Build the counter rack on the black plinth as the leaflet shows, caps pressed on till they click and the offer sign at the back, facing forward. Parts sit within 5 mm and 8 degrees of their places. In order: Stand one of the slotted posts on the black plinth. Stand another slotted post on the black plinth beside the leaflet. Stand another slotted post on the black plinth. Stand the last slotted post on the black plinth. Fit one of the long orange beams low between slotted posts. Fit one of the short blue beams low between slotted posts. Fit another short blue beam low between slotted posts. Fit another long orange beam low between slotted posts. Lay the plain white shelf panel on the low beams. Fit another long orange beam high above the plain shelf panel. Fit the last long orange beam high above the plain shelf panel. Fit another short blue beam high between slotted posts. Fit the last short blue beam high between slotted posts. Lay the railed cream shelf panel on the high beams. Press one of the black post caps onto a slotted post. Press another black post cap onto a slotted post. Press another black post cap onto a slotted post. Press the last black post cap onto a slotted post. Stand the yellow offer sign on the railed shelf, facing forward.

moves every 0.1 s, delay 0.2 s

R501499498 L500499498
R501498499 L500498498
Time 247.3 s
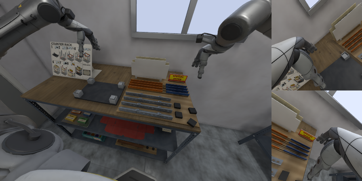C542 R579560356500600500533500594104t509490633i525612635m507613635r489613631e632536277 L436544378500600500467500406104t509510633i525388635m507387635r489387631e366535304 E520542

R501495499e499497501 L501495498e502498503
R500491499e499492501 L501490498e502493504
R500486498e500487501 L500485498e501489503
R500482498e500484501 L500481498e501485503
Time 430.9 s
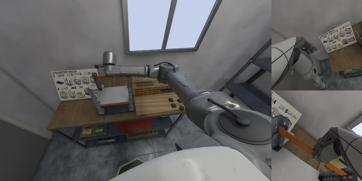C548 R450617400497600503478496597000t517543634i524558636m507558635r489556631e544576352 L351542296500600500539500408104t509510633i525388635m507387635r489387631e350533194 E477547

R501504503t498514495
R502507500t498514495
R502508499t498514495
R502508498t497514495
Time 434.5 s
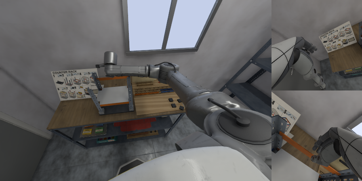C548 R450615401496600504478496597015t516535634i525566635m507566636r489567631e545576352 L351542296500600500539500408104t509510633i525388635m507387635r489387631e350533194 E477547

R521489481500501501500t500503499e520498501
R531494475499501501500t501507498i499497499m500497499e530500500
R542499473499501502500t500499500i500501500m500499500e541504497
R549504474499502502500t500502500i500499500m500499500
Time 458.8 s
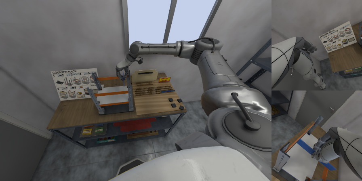C548 R476610380498600501403498474000t517543634i525558635m507557635r488555632e579547352 L351542296500600500539500408104t509510633i525388635m507387635r489387631e350533194 E477547

R522502501t500515495
R516499501t500515495
R508499500t500515495e501497500
Rt500515494
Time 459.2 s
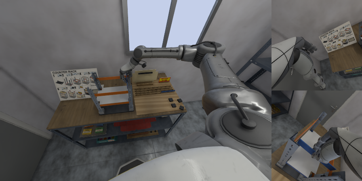C548 R483615381498600501403498474000t517543634i525559635m507557635r488555632e584550350 L351542296500600500539500408104t509510633i525388635m507387635r489387631e350533194 E477547

R500499499t500515494
R501500499t500515494
R507501499501499500500t499515495r501499500
R513503500501498500500t499515495
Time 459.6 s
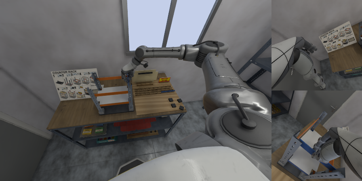C548 R484615382498600501403498474000t517543634i525559635m507557635r488555632e585549350 L351542296500600500539500408104t509510633i525388635m507387635r489387631e350533194 E477547

R514504500t499515495
R511504500t499515494r500498499
R507505500t499515494
R503506500t499514494
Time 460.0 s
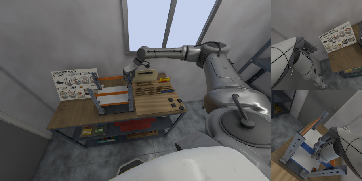C548 R488617382498600502404499473000t517543634i525559635m507557635r489555632e587549349 L351542296500600500539500408104t509510633i525388635m507387635r489387631e350533194 E477547

R501508499t499514494
R500508499t499515495
R499508499t499515495r500499500
R498507499t499515495
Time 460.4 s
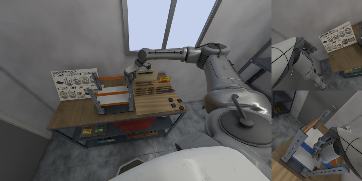C548 R489620382498600501404499473000t517543634i525559635m507557635r489555632e588551349 L351542296500600500539500408104t509510633i525388635m507387635r489387631e350533194 E477547

R499505498t499515495
Rt499515495
Rt499515494
Rt499515494m499493496
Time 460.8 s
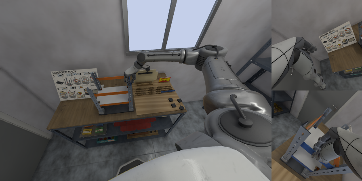C548 R488623382498600502404499473000t517543634i525558635m507557635r489555632e587553349 L351542296500600500539500408104t509510633i525388635m507387635r489387631e350533194 E477547

Rt499515494
Rt499515495
R502499500t499515495
R503499500t499515495m500494497
Rt499515495
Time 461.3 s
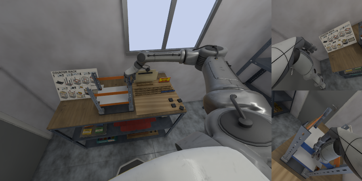C548 R488623382498600502404499473000t517543634i525558635m506556635r489555632e587553349 L351542296500600500539500408104t509510633i525388635m507387635r489387631e350533194 E477547

Rt499515495
Rt499515495
Rt499515494
R501500499t499507498i499497499m499497499
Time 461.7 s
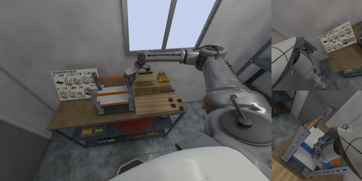C548 R489623382498600502404499473000t517543635i525559635m507556635r489555632e587553349 L351542296500600500539500408104t509510633i525388635m507387635r489387631e350533194 E477547

Rt500499500i500499500m500499500r500499500
Ri500501500m500501500r500501500
hold
R501500499t500500499i500501500m500502500r500502500
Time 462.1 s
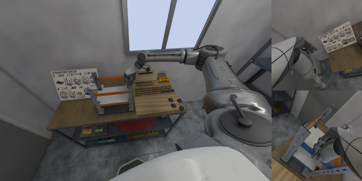C548 R488623382498600502404499473000t517542635i525559635m507557635r489555632e587553349 L351542296500600500539500408104t509510633i525388635m507387635r489387631e350533194 E477547

Rt500499500i500502500r500502500
Rt499495500i500505500m500505500r500505500
Rt499493500i500507500m500507500r500508499
Rt499495500i500505500m500506500r500508499
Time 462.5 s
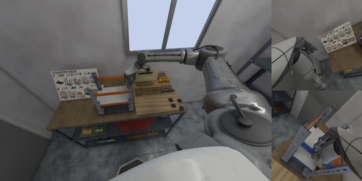C548 R488623382498600502404499473003t517541634i525561635m507559635r489557632e587553349 L351542296500600500539500408104t509510633i525388635m507387635r489387631e350533194 E477547

Ri500502500r500506500
Rr500503500
Ri500499500
R501494499
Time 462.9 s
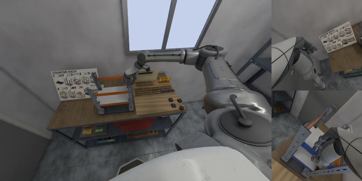C548 R488623382498600502404499473016t516535635i525567635m507566635r489566632e587553349 L351542296500600500539500408104t509510633i525388635m507387635r489387631e350533194 E477547

R501485499
R499476499
R496470498e495485503
R498474499500501500500
R505486501500502500500
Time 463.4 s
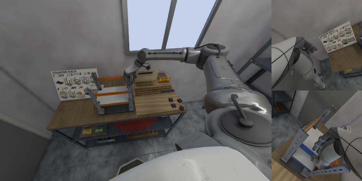C548 R489620382498600502404499473015t516534635i525566635m507566635r489567631e588551349 L351542296500600500539500408104t509510633i525388635m507387635r489387631e350533194 E477547

R517501504499506500500t500502500i500499500m500499500r500499500
R529513508499510501500
R538522511500514501500
R543526513500518500500
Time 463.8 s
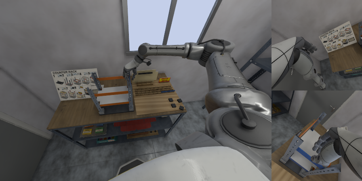C548 R489612383498600502403499475015t516535635i525566635m507566635r489567631e590547348 L351542296500600500539500408104t509510633i525388635m507387635r489387631e350533194 E477547

R543527513500519500500e525501485
R541526512500519501500
R539524512500519501500
R538523511500520500500
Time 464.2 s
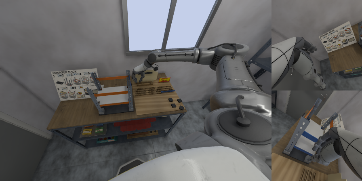C548 R505622388498600501400498500012t516536635i525565635m507565635r489566631e601548342 L351542296500600500539500408104t509510633i525388635m507387635r489387631e350533194 E477547

R537522511501520500500
R536522510501520500500
R535521510501519500500
R535521510501519501500
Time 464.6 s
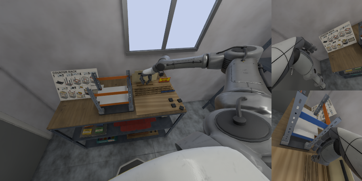C548 R521632394498600501404498527012t516536635i525565635m507565635r489566631e610549336 L351542296500600500539500408104t509510633i525388635m507387635r489387631e350533195 E477547

R534521511501520501500
R534521511500520500500
R535521511501520500500
R536521511501520500500
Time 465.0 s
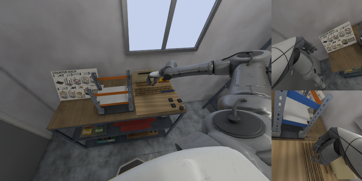C548 R535641398498600502415497553012t516536635i525565635m507565635r489566631e616552331 L351542296500600500539500408104t509510633i525388635m507387635r489387631e350533195 E477547

R536521511501520501500
R536521512501520501500
R537521512501519500500
R538522513501519500500
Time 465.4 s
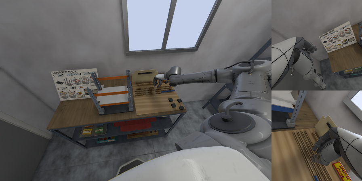C548 R549650403498600502433497574012t516536635i525565635m507565635r489566631e620560325 L351542296500600500539500408104t509510633i525388635m507387635r489387631e350533195 E477547

R540523513501520500500
R542525514501521500500
R542525514501519500500
R542525514501518500500e496525495
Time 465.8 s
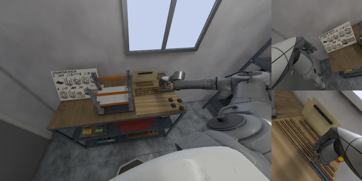C548 R563658408498600503453496588012t516536635i525565635m507565635r489566631e623569320 L351542296500600500539500408104t509510633i525388635m507387635r489387631e349533195 E477547

R537521513502515499500e495520497
R529518511501512499500e493519499
R519511507501507499500e494514500
R508505502
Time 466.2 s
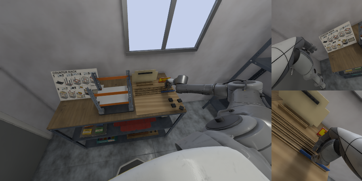C548 R580668414498600504477496597012t516536635i525565635m507565635r489566631e623579318 L351542296500600500539500408104t509510633i525388635m507387635r489387631e349533195 E477547

R502500500
hold
hold
hold
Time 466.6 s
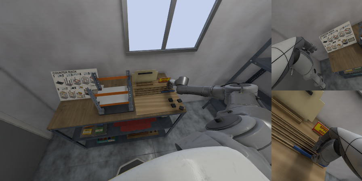C548 R586673417499600505485495599012t516536635i525565635m507565635r489566631e621582317 L351542296500600500539500408104t509510633i525388635m507387635r489387631e349533194 E477547

R499499499
R498499499
hold
hold
hold
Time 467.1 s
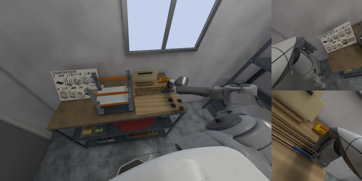C548 R586673417500600505485495599012t516536635i525565635m507565635r489566631e621582317 L351542296500600500539500408104t509510633i525388635m507387635r489387631e349533195 E477547

R499507501501501500500
R499516503502501501500
R499522503
R500521503
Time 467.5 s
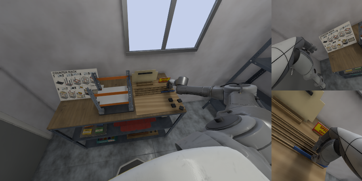C548 R586674418500600505486495599012t516536635i525565635m507565635r489566631e621583318 L351542296500600500539500408104t509510633i525388635m507387635r489387631e349533195 E477547

R499519501
R500514499
R500508498
hold
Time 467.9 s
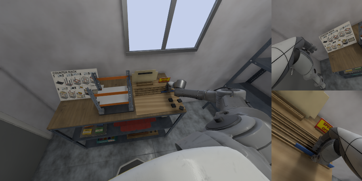C548 R585683419499600506486494599012t516536635i525565635m507565635r489566631e616591318 L351542296500600500539500408104t509510633i525388635m507387635r489387631e349533194 E477547

hold
R500499499t500503500i500499500m500499500r500498500
Rt501506500i500496500m500495500r500495500
Ri500496500r500495500
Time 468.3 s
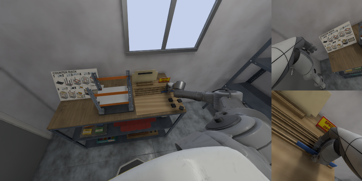C548 R585685419499600506486493599012t516536635i525565635m507565635r489566631e615593318 L351542296500600500539500408104t509510633i525388635m507387635r489387631e349533195 E477547

Rt501506500i500495500m500495500r500495500
Rt501506499i500495500m500495500r500495500
Ri500495500m500495500r500495500
Rt501504499i500499500m499499499r500499499
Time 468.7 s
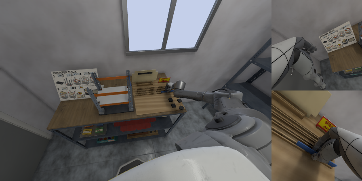C548 R585685419499600506486493599003t517541635i525561635m507560635r489560631e615593318 L351542296500600500539500408104t509510633i525388635m507387635r489387631e349533195 E477547

Rt501510497i499498499m499497498r500498499
Rt502516494i498495497m499496497r500497499
Rt502518493i498492496m500495497r500497499
Rt502517494m500494497r500496498
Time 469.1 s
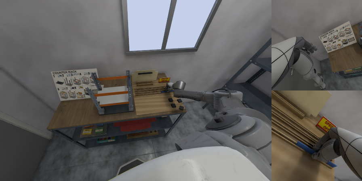C548 R585685419499600506486493599000t517542635i525558636m506559636r488558632e615593318 L351542297500600500539500408104t509510633i525388635m507387635r489387631e349533195 E477547

R500498499t501516494
R500495499t501516494
R500489499t501516494
R501481499t501516494
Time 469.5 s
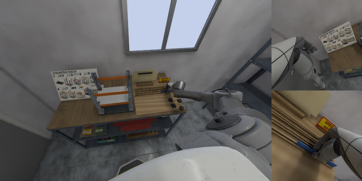C548 R585685419499600506486493599000t517544634i524558635m507559636r488559632e615593318 L351542296500600500539500408104t509510633i525388635m507387635r489387631e349533195 E477547

R501473497t501516494
R501468494t501516494r500499499
R501467491t501516494
R501470490t501516494
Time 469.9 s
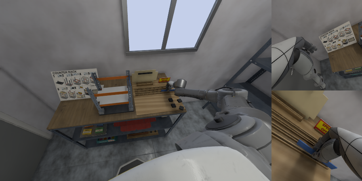C548 R585678419499600507486493599000t517544634i524559635m507558635r488557631e618589317 L351542296500600500539500408104t509510633i525388635m507387635r489387631e349533194 E477547

R501482492500500500500t501516494
R500492496t500516494
Rt500516494
Rt500516494
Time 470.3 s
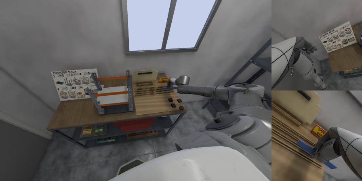C548 R586667416499600507487493599000t517544634i524559635m507558635r488557631e624580315 L351542296500600500539500408104t509510633i525388635m507387635r489387631e349533195 E477547

R500497499t500516494
R495488497t500516494
R488477495500499500500t500516494r501500500e503484504
R478467492500496500500t500516494e504476505
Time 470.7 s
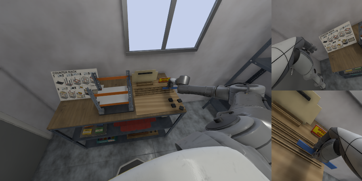C548 R586667415499600507486493599000t517544634i524559635m507558635r488557631e624580315 L351542296500600500539500408104t509510633i525388635m507387635r489387631e349533194 E477547

R470461490500493500500t500516494
R464458489500489500500t500516494
R461458488499487500500t500516494
R459458488499486500500t499516494
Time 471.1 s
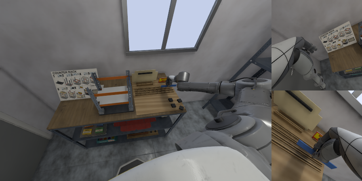C548 R578656413499600507481493598000t517544634i524559635m507558635r489558631e626571315 L351542296500600500539500408104t509510633i525388635m507387635r489387631e349533195 E477547

R458459487499485500500t499516494
R457461487499483500500t499516494
R455462487499482500500t499516494
R454464487499482500500t499516494
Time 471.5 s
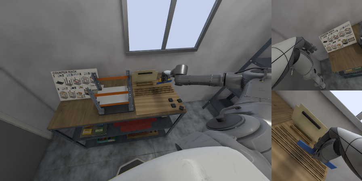C548 R561639408498600506463493593000t517544634i524559635m507558635r489558631e627561318 L351542296500600500539500408104t509510633i525388635m507387635r489387631e349533195 E477547

R453465486499482500500t499516494
R452467486499481500500t499516494
R451468486499480500500t499516494
R450469486499480500500t499516494i499492497e479490522 Le499503503
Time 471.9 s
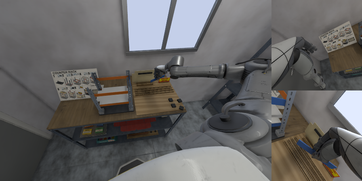C548 R543625403497600505441494581000t517544634i524559635m507558635r489558631e623553323 L351542296500600500539500408104t509510633i525388635m507387635r489387631e349533195 E477547

R449472486499480500500t499516494
R448474485499480500500t499516494r499500500
R448476485499480500500t499516494
R448478486499481499500t499516494
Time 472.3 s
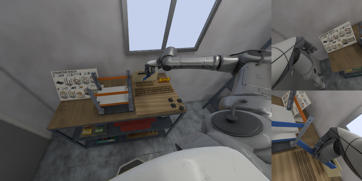C548 R523613398497600503421496561000t517544634i525559635m507558635r489558631e616549330 L351542296500600500539500408104t509510633i525388635m507387635r489387631e350533195 E477547

R447480485500481499500t499516494r500499500
R446482485500481500500t499516494
R445485485500481500500t498516494e456501526
R445488485499481500500t498516494
